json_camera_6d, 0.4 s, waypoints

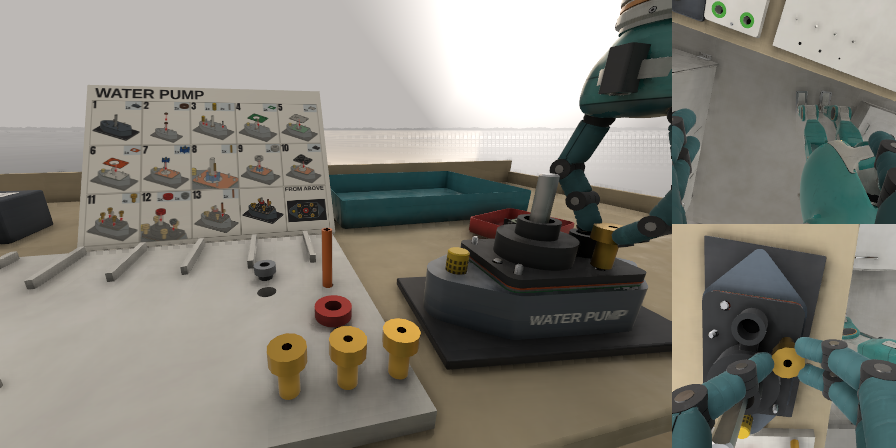R 241 -2 250, 1 95 31, 30 29 -91, 16, tips 0 -16 144, 12 16 146, -12 18 146. L -355 -192 -82, 0 95 31, 88 -15 46, 126, tips 0 75 145, 12 -74 147, -12 -74 147. Base. Head -29 18. Camera 189, 0 -95 -31
{"right": {"position": [0.241, -0.002, 0.250], "rotation": [0.955, -0.099, 0.280, 0.297, 0.291, -0.909], "gripper": 0.016, "thumb": [0.000, -0.016, 0.144], "index": [0.012, 0.016, 0.146], "middle": [-0.012, 0.018, 0.146]}, "left": {"position": [-0.355, -0.192, -0.082], "rotation": [-0.480, -0.275, 0.833, 0.877, -0.151, 0.456], "gripper": 0.126, "thumb": [0.000, 0.075, 0.145], "index": [0.012, -0.074, 0.147], "middle": [-0.012, -0.074, 0.147]}, "base": [0.000, 0.000, 0.000], "head": [-0.499, 0.319]}

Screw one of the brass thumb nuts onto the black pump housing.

{"right": {"position": [0.243, -0.002, 0.250], "rotation": [0.846, 0.154, -0.511, -0.534, 0.259, -0.805], "gripper": 0.001, "thumb": [0.000, -0.003, 0.139], "index": [0.012, 0.007, 0.142], "middle": [-0.012, 0.006, 0.142]}, "left": {"position": [-0.355, -0.192, -0.083], "rotation": [-0.480, -0.275, 0.833, 0.877, -0.152, 0.456], "gripper": 0.126, "thumb": [0.000, 0.075, 0.145], "index": [0.012, -0.074, 0.147], "middle": [-0.012, -0.074, 0.147]}, "base": [0.000, 0.000, 0.000], "head": [-0.496, 0.317]}
